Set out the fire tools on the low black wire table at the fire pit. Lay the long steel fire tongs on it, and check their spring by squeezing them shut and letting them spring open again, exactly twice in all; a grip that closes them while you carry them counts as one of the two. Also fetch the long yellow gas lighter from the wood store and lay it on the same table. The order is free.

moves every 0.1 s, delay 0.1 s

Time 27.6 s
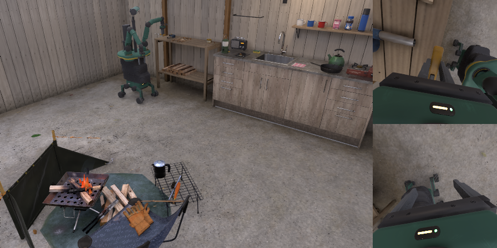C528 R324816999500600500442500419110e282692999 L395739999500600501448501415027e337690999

L495492488499474500500
L494494487499474500500
L494494487500474500500
L494494488500476500500
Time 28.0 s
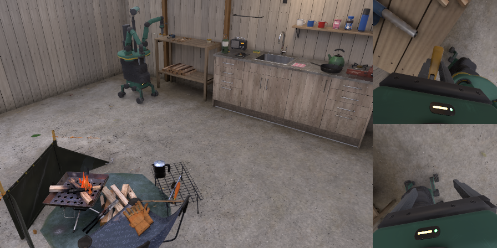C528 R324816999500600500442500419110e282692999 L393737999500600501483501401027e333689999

L495495488499478500500
L496496491499483500500
L497496494500490500500
L497497497500495500500
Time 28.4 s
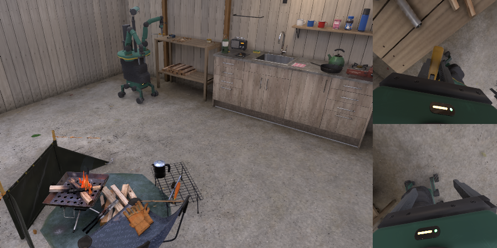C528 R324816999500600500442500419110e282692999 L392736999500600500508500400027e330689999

hold
hold
L499499501
hold
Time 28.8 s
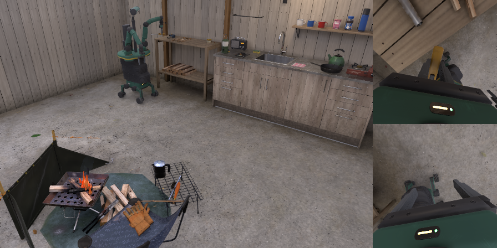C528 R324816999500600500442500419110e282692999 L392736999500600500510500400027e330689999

B502500499
B505499498
B509498497
B513498495
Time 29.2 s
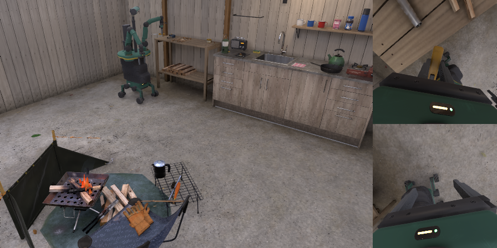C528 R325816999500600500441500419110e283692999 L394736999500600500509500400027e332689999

B517497494
B520496492
B523496491
B527495490
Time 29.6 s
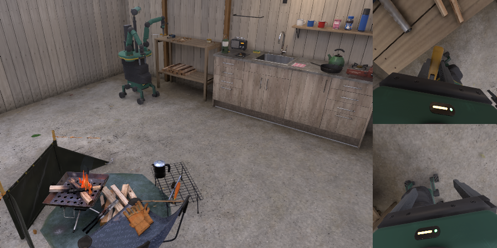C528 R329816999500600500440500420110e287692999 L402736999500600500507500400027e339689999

B531494488
B534494487
B537493486
B541492485
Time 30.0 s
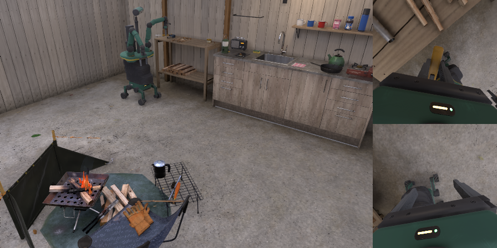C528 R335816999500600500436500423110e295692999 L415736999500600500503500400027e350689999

B544492483
B546491482
B549490481
B552490480
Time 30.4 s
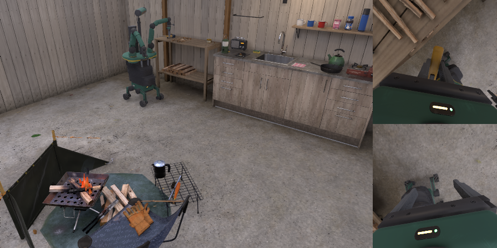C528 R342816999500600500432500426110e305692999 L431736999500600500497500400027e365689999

B555490479
B557489478
B559488478
B561488477
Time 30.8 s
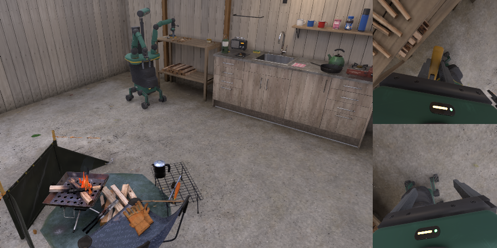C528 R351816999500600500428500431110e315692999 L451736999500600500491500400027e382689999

B564488476
B565487475
B567487474
B568486473
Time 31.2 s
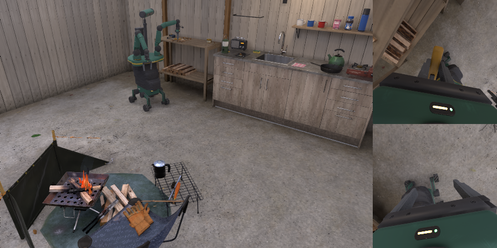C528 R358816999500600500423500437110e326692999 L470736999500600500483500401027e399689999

B570486473
B571486473
B572486473
B572485472
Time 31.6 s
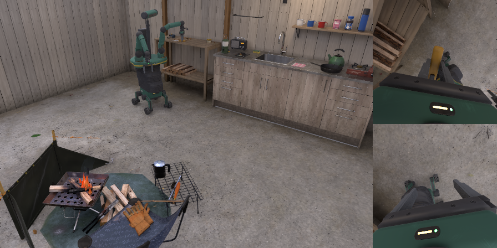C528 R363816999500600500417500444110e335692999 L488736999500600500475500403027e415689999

B573485472
B573485472
B573486472
B573486472
